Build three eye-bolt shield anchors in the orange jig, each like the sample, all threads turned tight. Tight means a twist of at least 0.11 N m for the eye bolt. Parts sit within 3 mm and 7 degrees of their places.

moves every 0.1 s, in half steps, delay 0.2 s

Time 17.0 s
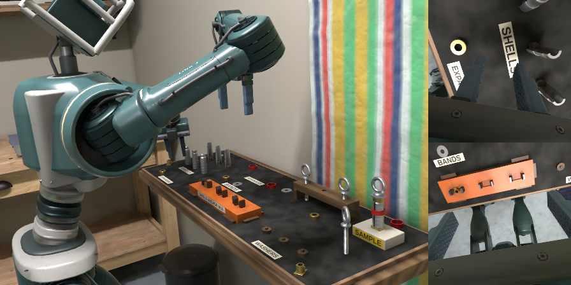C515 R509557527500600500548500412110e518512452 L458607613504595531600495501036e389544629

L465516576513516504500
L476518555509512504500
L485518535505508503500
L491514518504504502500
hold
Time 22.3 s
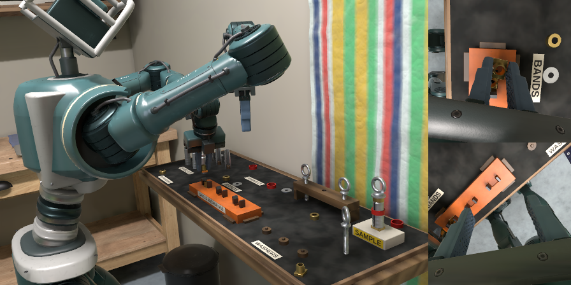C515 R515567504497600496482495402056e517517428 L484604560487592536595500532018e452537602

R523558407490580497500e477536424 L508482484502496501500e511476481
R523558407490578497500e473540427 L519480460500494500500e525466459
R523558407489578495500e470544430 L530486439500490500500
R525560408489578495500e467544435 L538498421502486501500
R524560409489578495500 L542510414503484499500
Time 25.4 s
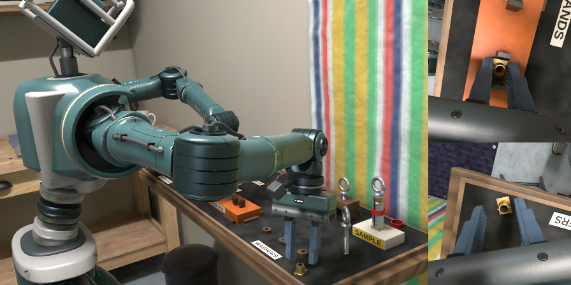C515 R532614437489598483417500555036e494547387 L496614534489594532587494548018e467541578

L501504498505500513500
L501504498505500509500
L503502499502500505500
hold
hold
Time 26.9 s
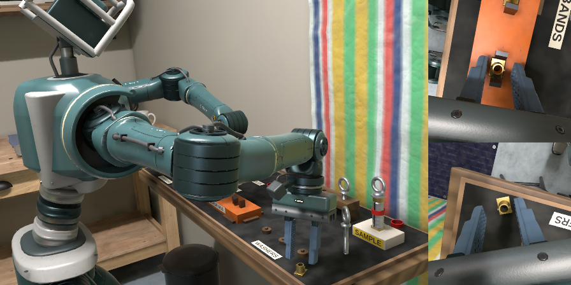C515 R532614437489598483417500555036e494547387 L496610535481592535588501547030e467540577

L493462583491498496500
L492468594487500494500
L491474596487500494500
L491476596489500495500
L493478597489500495500
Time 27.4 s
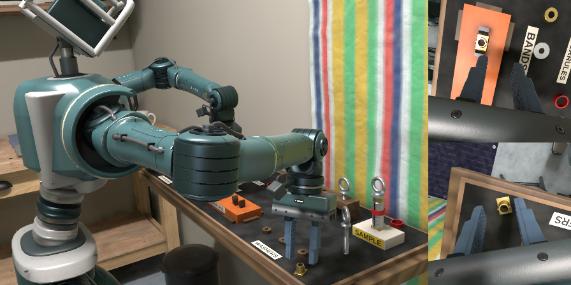C515 R532614437489598483417500555036e494547387 L494600557485596526588501547030e455534599

L493478597490500493500
L493478597490500493500
L493480597487500494500
L492484598487500494500e427498545
L492486598489500495500
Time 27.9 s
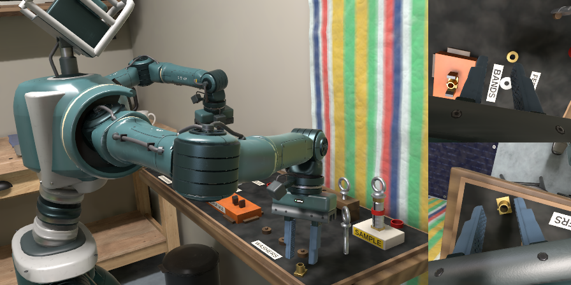C515 R532614437489598483417500555036e494547387 L492594583492598515588500547030e435534616

L492484598489500495500
L493488597489500495500
L492492594490500493500
L494496581492500494500
L494500566493500497500
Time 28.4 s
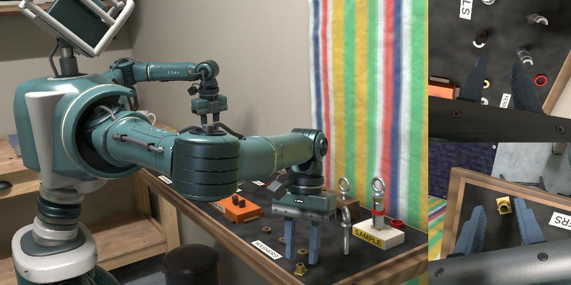C515 R532614437489598483417500555036e494547387 L490591609497600504588500547030e418535624

L496508545495500497500
R500502500 L499512526
L501508512
L500502504500500500500
L500500500
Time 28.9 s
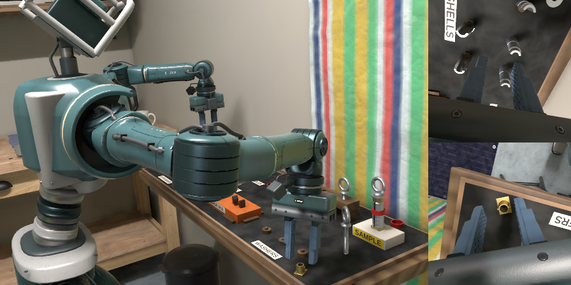C515 R532614437489598483417500555036e494547387 L489592620500600500588500547030e414538626

hold
hold
R496502503
R495506506
R496512505
R497516501
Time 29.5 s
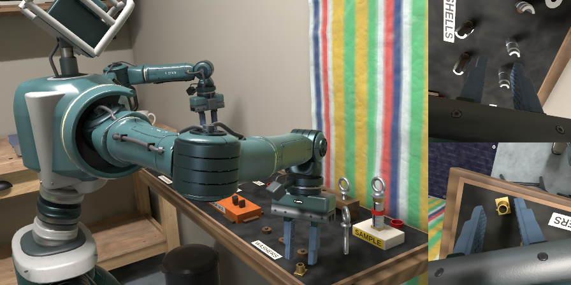C515 R532615438489598483417500555036e494547388 L489592620500600500588500547030e414538626

R500522500
R500524500
R500520500
R500512500
hold
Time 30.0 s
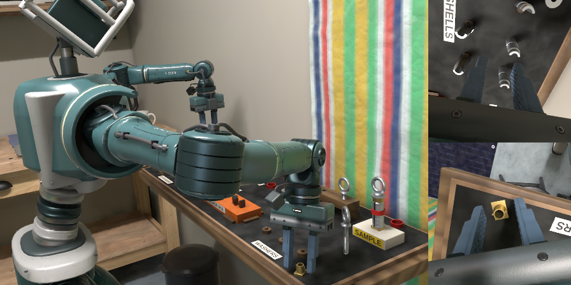C515 R531620438489598483417500555036e495547388 L489592620500600500588500547030e414538626

R500502500
hold
hold
R500500500500500500479
hold
hold
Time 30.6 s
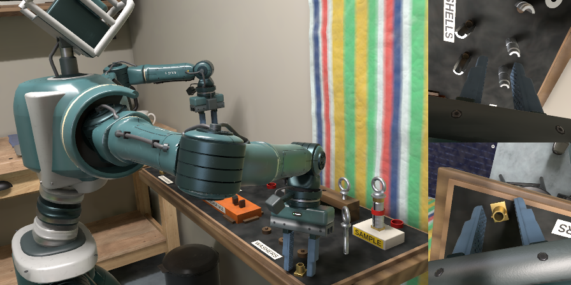C515 R531621438489598483417500555033e495547388 L489592620500600500588500547030e414538626

hold
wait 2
R500498500
R499488506500498500500
R497476516502494501500
R487470540503484499500
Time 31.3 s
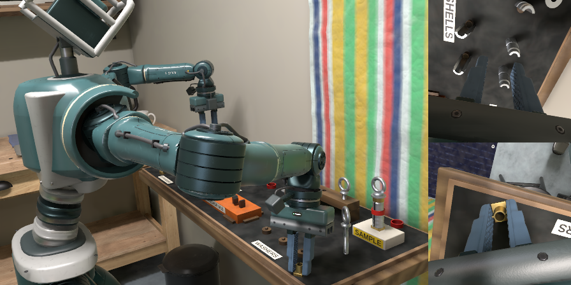C515 R531620438489598482417500555018e495547389 L489592620500600500588500547030e414538626

R478470567503472499500
R473472587503464499500
R471474597503460499500
R466476601503458499500
R465480603503458499500
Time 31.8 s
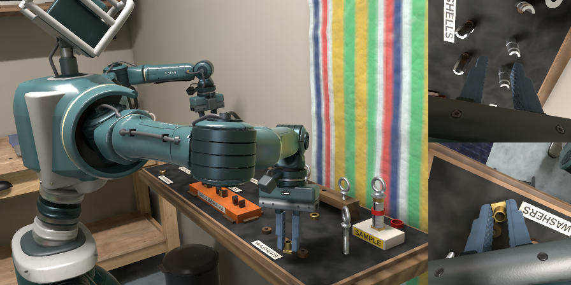C515 R526613454493598483406500535018e504542397 L489592620500600500588500547030e414538626

R467482604500458500500
R467484604500456500500
R467486604500456500500
R465488605500458500500
R467492604500458500500e531480615
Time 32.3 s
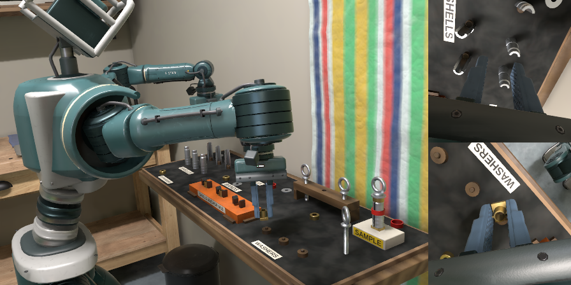C515 R517608482501598482400500495018e520535421 L489592620500600500588500547030e414538626

R467496600500458500500
R471500588498464499500
R476504573498470499500
R484510550498480499500
R490514529500488500500
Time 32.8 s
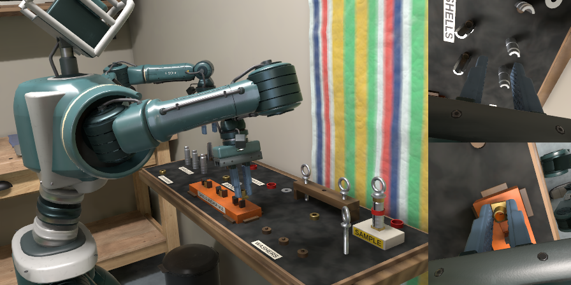C515 R508607507509598481409500459018e525532450 L489592620500600500588500547030e414538626

R497510512
hold
hold
R502508496506500501500
R503518495512500499500
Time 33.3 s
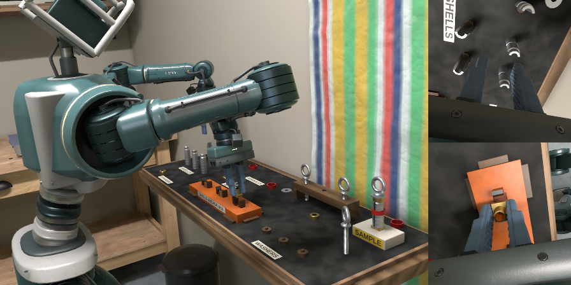C515 R506609513510598482412500452018e525533454 L489592620500600500588500547030e414538626

R503522493512500497500
R502522496512500497500
R501516498
R500512500
R500508500
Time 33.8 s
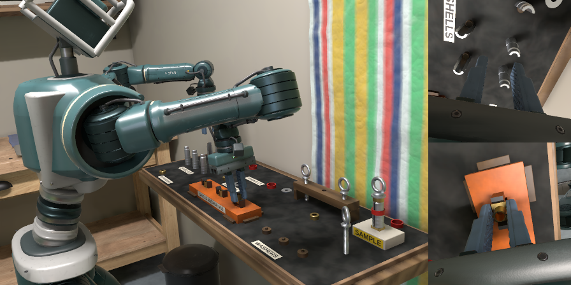C515 R507613512511599492412506452018e526536449 L489592620500600500588500547030e414538626

R498506499
R496504498
R496502498496500500500
R498502499490500502500
R498504499485500504500
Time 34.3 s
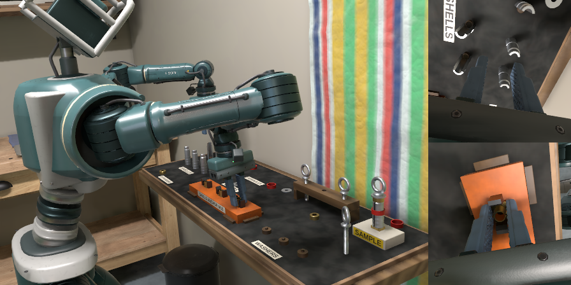C515 R507615512511599491412506453018e526537450 L489592620500600500588500547030e414538626

R499504502487500505500
R499502502492500503500
hold
R500500500
hold
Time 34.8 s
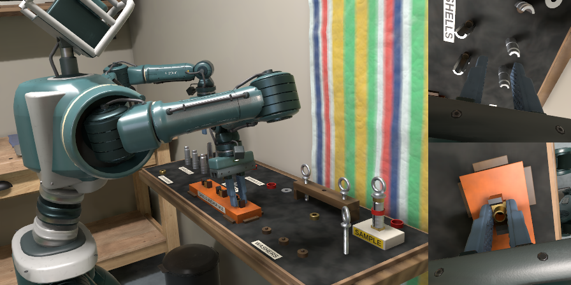C515 R507616512509598482412499452018e526537455 L489592620500600500588500547030e414538626

hold
R500500500500500500512 L500500500500500500510
hold
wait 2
R500492500
R499480502
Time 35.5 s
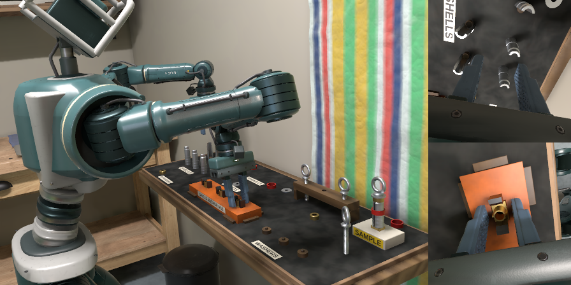C515 R507616512509598482412500452030e526537455 L489592620500600500588500547040e414538626

R509462495e496476489
R523446485502500501500e494468466
R542440469504500502500e493470441
R561444456505500504500
R574448449505500504500
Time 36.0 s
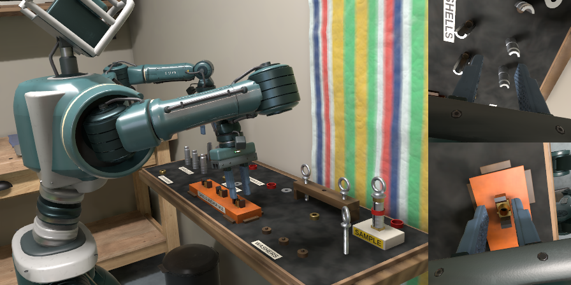C515 R510606510509598483412500452030e525531447 L489592620500600500588500547040e414538626

R575452445505500503500
R577454446505500503500
R578456445505500503500
R579456443507500503500
R578458445507500503500
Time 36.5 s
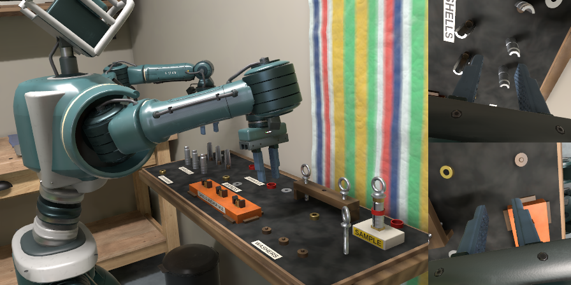C515 R530593497506599488412499452030e520530426 L489592620500600500588500547040e414538626

R579460443505500503500e483496463 L504498495
R580464445505500503500 L512496490
R581466444505500503500 L526502479500498500500
R581468444506500505500 L543518463500496500500
R575474447505500503500 L550532457
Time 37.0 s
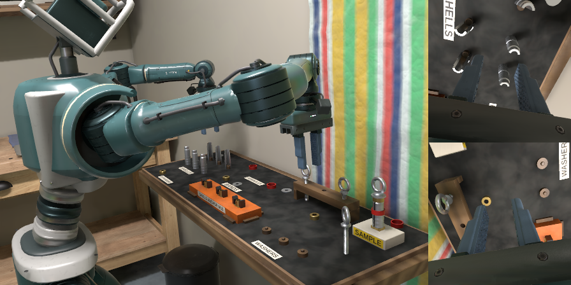C515 R551582482502600495412500452030e516530416 L490592619500600500588500547040e417537625

R564482455505500503500 L546540460500496500500
R547492467 L535538470
R530502479502500501500 L519530483
R516506490 L508520493
R506504496
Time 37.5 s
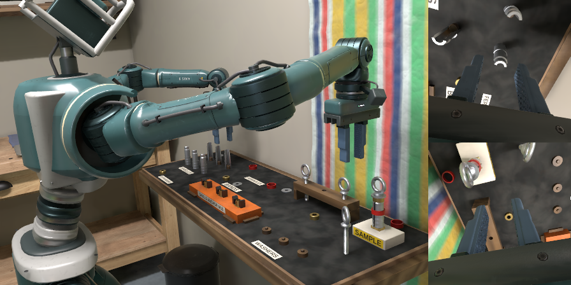C515 R569577470499600500412499452030e516531416 L502600609499600500587500550040e428541621

hold
hold
R500500500
L502502501
L503510499500502500500
L503518499500506500500
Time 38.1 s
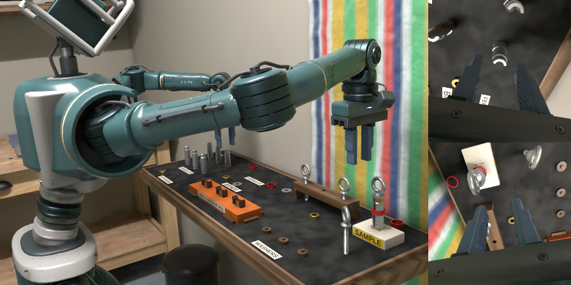C515 R570577469500600500412500452030e517532416 L502602609500600500587500550040e429541621

L503526499
L500530500
L500528500
L500522500e503502499
L500514500
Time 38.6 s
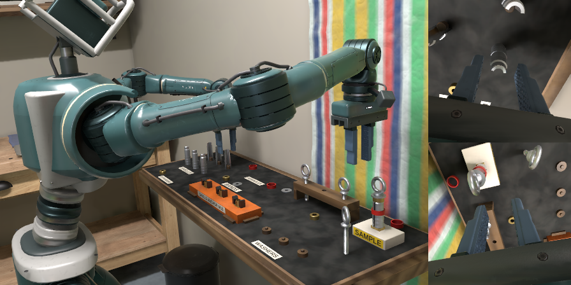C515 R570577469500600500412500452030e517532416 L502609609500600500588500548040e429544621

L500506500
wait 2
L500500500
hold
L500500500498500499478
hold
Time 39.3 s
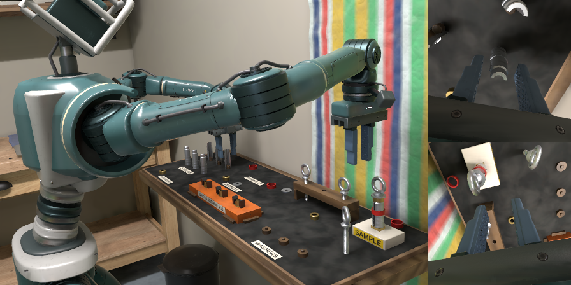C515 R570577469500600500412500452030e517531416 L502611609500600500588500548040e430544621

L500500500500500500500
hold
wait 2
L500498500
L500488500
L500476496
